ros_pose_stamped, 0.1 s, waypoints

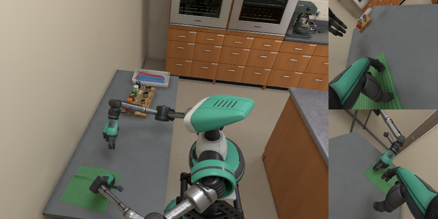R 563 -92 164, 4 1 -100, -1 100 1, 70, tips 15 4 124, 24 89 126, 6 89 125, -10 40 66, -22 39 60. L 546 118 15, 5 -1 -100, 6 100 -1, 71, tips 15 -4 124, 24 -89 126, 6 -89 125, -10 -40 66, -21 -39 59. Base. Camera 265 858 1190, 2 -78 -62, -99 -8 7
right_pose: {position: {x: 0.5628, y: -0.0924, z: 0.1635}, orientation: {x: -0.005, y: 1.000, z: 0.004, w: 0.020}}
right_gripper: {position: 0.0702}
right_thumb: {thumb_x: 0.0149, thumb_y: 0.0041, thumb_z: 0.1241}
right_index: {index_x: 0.0236, index_y: 0.0894, index_z: 0.1256}
right_middle: {middle_x: 0.0062, middle_y: 0.0891, middle_z: 0.1253}
right_ring: {ring_x: -0.0099, ring_y: 0.0400, ring_z: 0.0663}
right_little: {little_x: -0.0216, little_y: 0.0387, little_z: 0.0598}
left_pose: {position: {x: 0.5459, y: 0.1177, z: 0.0147}, orientation: {x: 0.028, y: 0.999, z: -0.005, w: 0.023}}
left_gripper: {position: 0.0706}
left_thumb: {thumb_x: 0.0152, thumb_y: -0.0037, thumb_z: 0.1242}
left_index: {index_x: 0.0236, index_y: -0.0890, index_z: 0.1255}
left_middle: {middle_x: 0.0060, middle_y: -0.0894, middle_z: 0.1250}
left_ring: {ring_x: -0.0095, ring_y: -0.0402, ring_z: 0.0656}
left_little: {little_x: -0.0214, little_y: -0.0391, little_z: 0.0595}
base: {forward: 0.0000, left: 0.0000, turn_left: 0.000}

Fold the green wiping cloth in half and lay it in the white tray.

right_pose: {position: {x: 0.5631, y: -0.0930, z: 0.1634}, orientation: {x: -0.005, y: 1.000, z: 0.005, w: 0.020}}
right_gripper: {position: 0.0700}
right_thumb: {thumb_x: 0.0150, thumb_y: 0.0039, thumb_z: 0.1240}
right_index: {index_x: 0.0236, index_y: 0.0896, index_z: 0.1256}
right_middle: {middle_x: 0.0062, middle_y: 0.0895, middle_z: 0.1252}
right_little: {little_x: -0.0214, little_y: 0.0386, little_z: 0.0598}
left_pose: {position: {x: 0.5362, y: 0.1176, z: 0.0093}, orientation: {x: 0.032, y: 0.999, z: -0.002, w: 0.020}}
left_thumb: {thumb_x: 0.0169, thumb_y: -0.0041, thumb_z: 0.1245}
left_index: {index_x: 0.0261, index_y: -0.0889, index_z: 0.1257}
left_middle: {middle_x: 0.0060, middle_y: -0.0895, middle_z: 0.1250}
left_ring: {ring_x: -0.0096, ring_y: -0.0401, ring_z: 0.0656}
left_little: {little_x: -0.0213, little_y: -0.0391, little_z: 0.0595}
base: {forward: -0.0002, left: 0.0003, turn_left: 0.000}
